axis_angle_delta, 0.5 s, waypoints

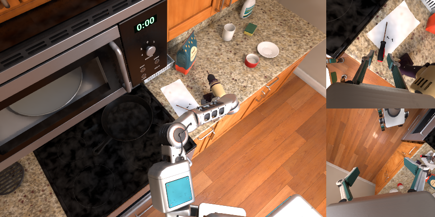R 452 -289 530, 0 0 -100, 0 100 0, 144. L 670 213 96, 25 36 -90, 94 -32 14, 47. Camera 58 347 1276, 46 7 -89, 13 -99 -1

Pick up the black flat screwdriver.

right position: 0.1 0.0 0.0
left position: 2.6 2.1 -7.1; rotation: -0.58 -0.79 0.22 0.2
